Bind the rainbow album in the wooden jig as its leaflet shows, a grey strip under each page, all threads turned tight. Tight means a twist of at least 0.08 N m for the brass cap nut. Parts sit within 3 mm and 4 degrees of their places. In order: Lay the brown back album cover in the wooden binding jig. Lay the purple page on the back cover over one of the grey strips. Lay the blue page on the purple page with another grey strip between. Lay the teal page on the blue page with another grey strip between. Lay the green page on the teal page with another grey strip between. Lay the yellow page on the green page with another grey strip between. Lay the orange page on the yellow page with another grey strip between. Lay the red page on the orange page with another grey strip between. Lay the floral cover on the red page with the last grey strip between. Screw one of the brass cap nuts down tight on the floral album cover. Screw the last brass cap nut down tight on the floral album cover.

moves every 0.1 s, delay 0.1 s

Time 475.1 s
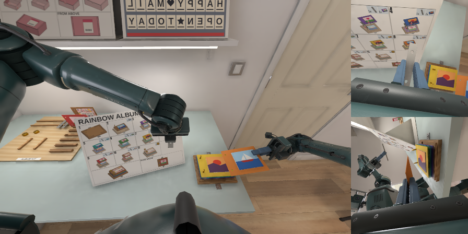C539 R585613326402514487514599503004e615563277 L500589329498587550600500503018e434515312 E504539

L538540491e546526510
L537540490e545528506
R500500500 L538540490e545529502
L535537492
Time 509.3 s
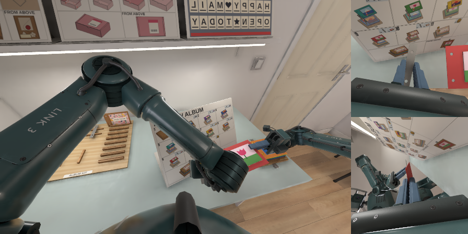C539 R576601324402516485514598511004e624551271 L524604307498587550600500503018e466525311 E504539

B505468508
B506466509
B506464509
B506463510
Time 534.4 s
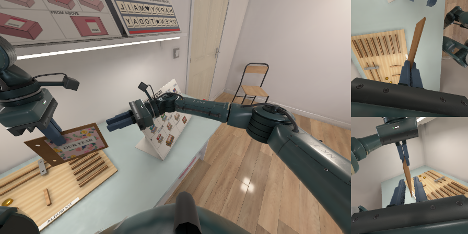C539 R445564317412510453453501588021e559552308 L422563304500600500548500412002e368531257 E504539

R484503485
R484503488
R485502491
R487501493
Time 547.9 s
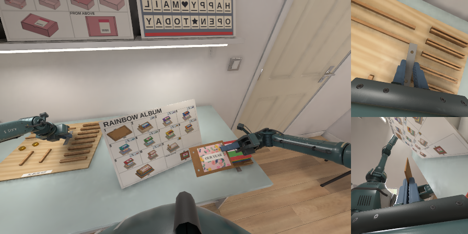C539 R546602323403508479500593537002e620555277 L343629367485587548595499532018e377548277 E504539

B512462520
B511463520
B511464519
B510466518
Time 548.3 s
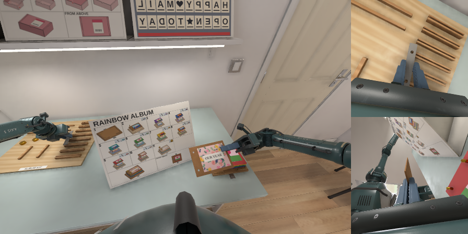C539 R546602323403508479500593537002e620555277 L343629367485587548595499532018e377548277 E504539

B510468517
B509471516
B508474515
B507476513
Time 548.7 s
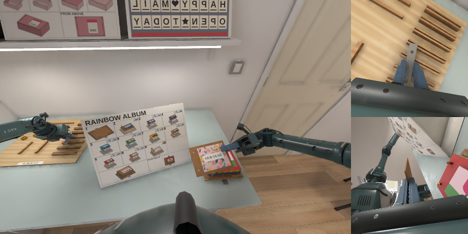C539 R546602323403508479500593537002e619555277 L343629367485587548595499532018e376548277 E504539

B506479511
B505483509
B504487507
B503490505
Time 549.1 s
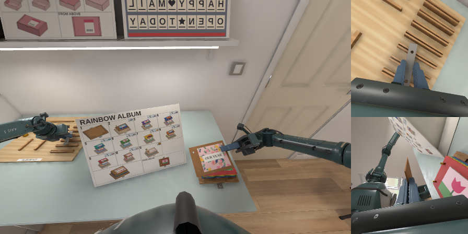C539 R546602323403508479500593537002e619555276 L343628367485587548595499532018e376548277 E504539

B502493504
hold
hold
hold
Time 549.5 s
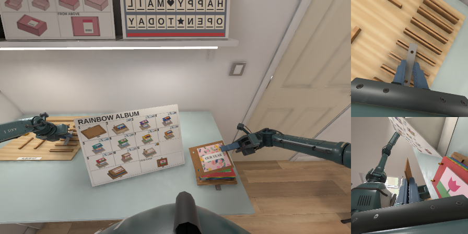C539 R546602323403508479500593537002e618555276 L343629367485587548595499532018e375548278 E504539

R509503501498501499500 L504491499
R521507501495502498500 L509480498500501500500
R536511502490503497500 L515465496
R547515503487504496500 L520456494499502500500
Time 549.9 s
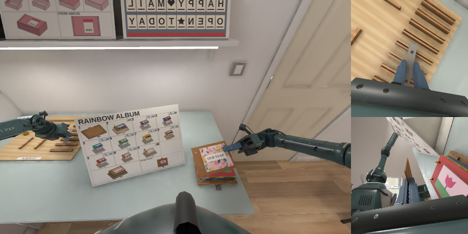C539 R552604323402509480502595532002e619556274 L345623366485587548595499531018e373543273 E504539

R553517503486505495500 L523450494
R553518503486505494500e498506500 L523448495500502500500
R549516503487505495500e495508504 L523448495500502500500
R543514503489504496500e491511508 L523448495500502500500
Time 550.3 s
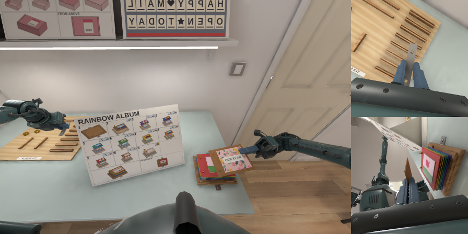C539 R571610325402513484510598514002e619558274 L353604364486586548596499529018e369538265 E504539

R532511501492503497500 L523448495500502500500
R519507501495502498500 L524449495499502500500
R508503500497501499500 L526452494499502500500
L529455493499503500500
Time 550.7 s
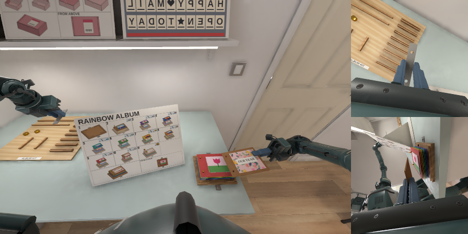C539 R586615325402516488516599501002e616562276 L365580362487586549596500527018e368535259 E504539

R500500500 L533461492
L539468491500502499500
L546476489500502500500
L550481487499502500500e502490503
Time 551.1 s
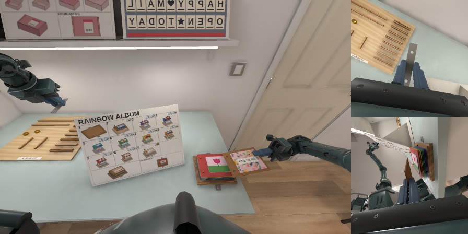C539 R586615325402516488516599500002e616562276 L377566358488586549597499524018e368534259 E504539

L552484487499502500500
L552485487500502500500
L553487487499502500500
L553487487499502500500
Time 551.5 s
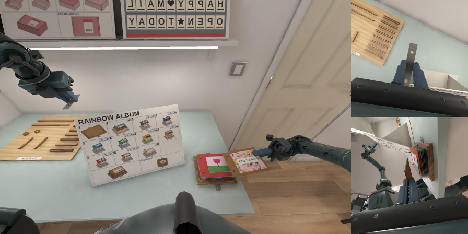C539 R586615325402516488516599500002e616562276 L399558353489586549598500521018e369530262 E504539

L553486487500502500500
L553486487500502500500e513478519
L552486487500502500500e516475520
L552486487500502500500
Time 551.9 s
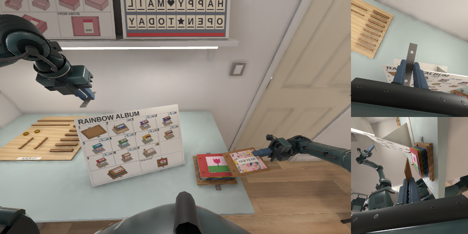C539 R586615325402516488516599500002e616562276 L425552346491586549598500518018e376520272 E504539

L553486487500502500500
L553486487500502500500
L552490487500502500500e529474523
L550495488e530476521
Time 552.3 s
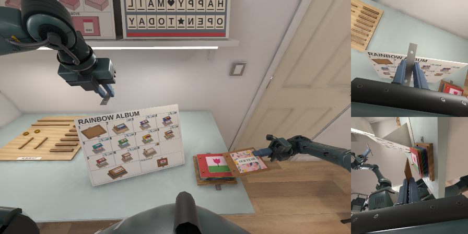C539 R586615325402516488516599500002e616562276 L448546341492586550599500516018e387509282 E504539

L547504489500502500500e530482521
L543515489e529489521
L540527490500502499500e528495522
L537535491500502499500e529500523
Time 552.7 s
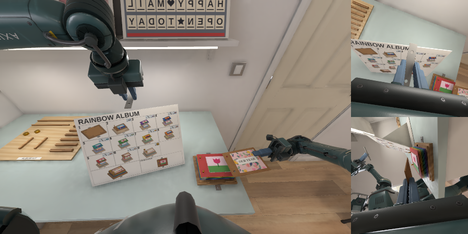C539 R586615325402516488516599500002e616562276 L468549336493586550599500513018e400503292 E504539

L536540491500502500500
L535542491500502500500
L536543491500503500500
L535542491
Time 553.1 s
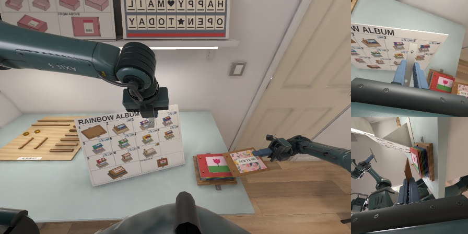C539 R586615325402516488516599500002e616562276 L483567332495587550599500510018e414506302 E504539

L535542491500502499500
L536542491500502499500e543516518
L536543491500502500500
R501500500 L535542492500502500500
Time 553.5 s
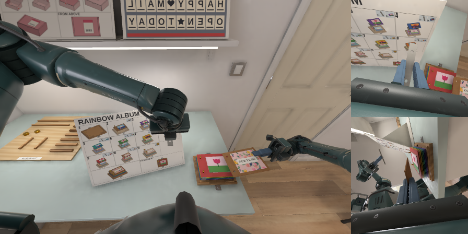C539 R586615325402516488516599500002e616562276 L499585328496587550600500508018e433513311 E504539

L535542491500502500500
L535542491500502500500
L536542491501502499500
L535542491501502499500e542528500
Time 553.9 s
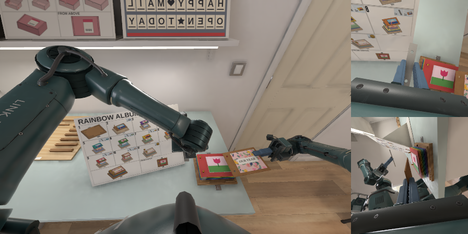C539 R586615325402516488516599500002e616562276 L514603324497587550600500505018e452526314 E504539

L530536492500502500500
L524528494500502500500
L515518496
L508510498
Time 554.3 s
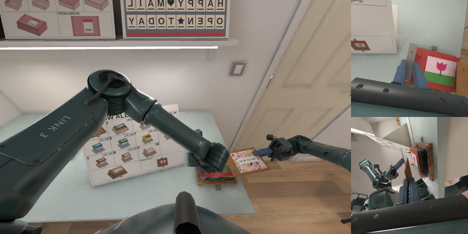C539 R586615325402516488516599500002e616562276 L526618321498587550600500502018e464535313 E504539

hold
hold
hold
L503501501
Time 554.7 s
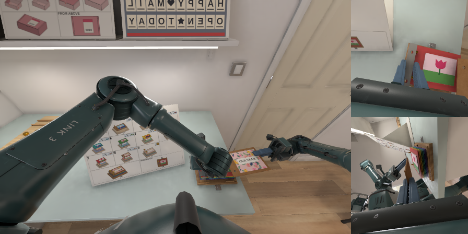C539 R586615325402516488516599500002e616562276 L527619321499586550600500502018e465535313 E504539

L506502503
L508505504
L508506505
L506508503
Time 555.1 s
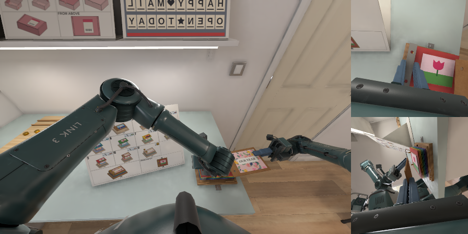C539 R586615325402516488516599500002e616562276 L530621322499587550600500502018e467537312 E504539

L503508501
L501508500
L500506501
L500504500
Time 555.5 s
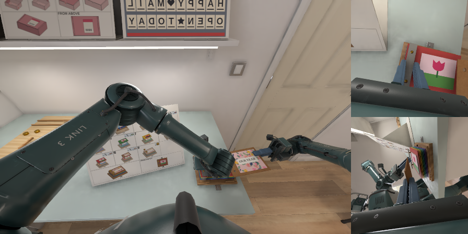C539 R586615325402516488516599500002e616562276 L531624323499586550600500502018e468539312 E504539

L500502500
hold
hold
hold
L500500500500500500510
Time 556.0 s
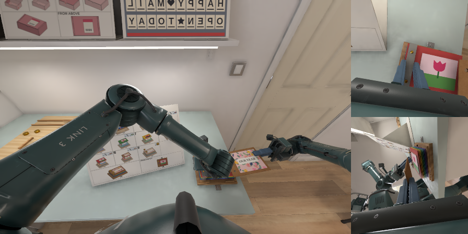C539 R586615325402516488516599500002e616562276 L531625323499586550600500502018e468540312 E504539

L500500500500500500506
hold
hold
L500498500
L500495500
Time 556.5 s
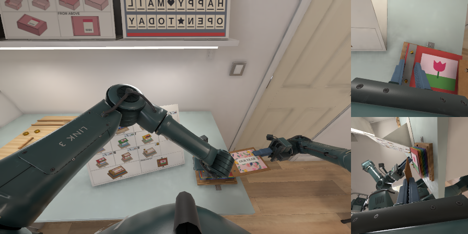C539 R586615325402516488516599500002e616562276 L531625323499586550600500502024e468540312 E504539

R495500501 L500490498
R485501502500501500500 L499486494
R472502503501503500500 L496482487
R459504504501504500500 L494481476
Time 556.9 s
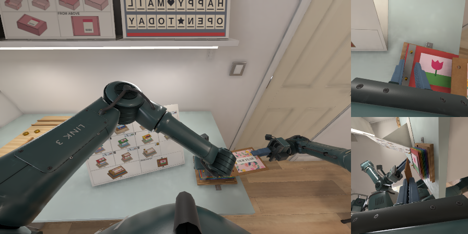C539 R582615326402516489516599500002e618561275 L530620321499586550600500502024e467536312 E504539

R457504504501504500500 L493483471
R464503504500504500500e502495499 L494487473500501500500
R478502503500503500500 L495492481
R490501502 L498496490
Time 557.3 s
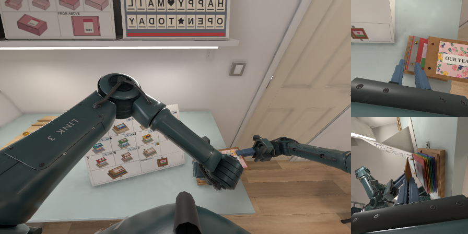C539 R566617327401516494516599500002e619559274 L528613310500586550600500501024e467533312 E504539

R497500501 L499499496
hold
hold
L500500500
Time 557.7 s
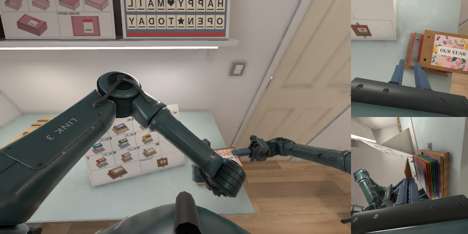C539 R564617328401516495516599500002e619559274 L527613308499587550600500501024e467533312 E504539

hold
hold
hold
L501500500
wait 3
R496501499
R492502499
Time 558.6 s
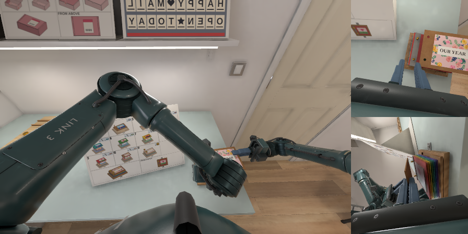C539 R564617328401516495516599500002e619559274 L528613308499587550600500501024e468533312 E504539

R487504498
R484505498
R486506498
R492507499
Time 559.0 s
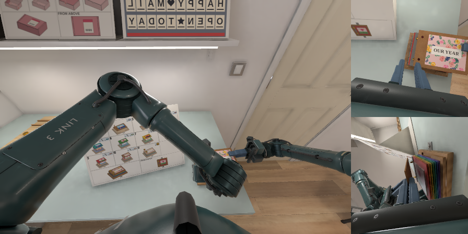C539 R558619327401516495516599500002e618560274 L528613308499587550600500501024e468533312 E504539

R497507500
R500506501
hold
R500501500
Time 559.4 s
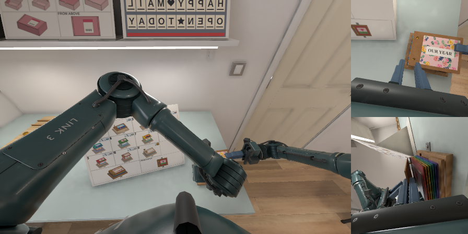C539 R557621327401516495516599500002e617562275 L528613308499587550600500501024e468533312 E504539

hold
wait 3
R500501500500500500514
hold
hold
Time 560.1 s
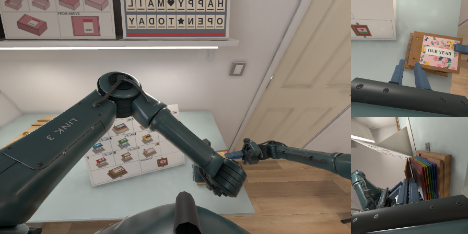C539 R557622327401516495516599500007e617562275 L528613308499587550600500501024e468533312 E504539

hold
L499499500500499500500
R504499500 L493494502500497499500e495494501
R510499500 L484487504500494498512e486489503
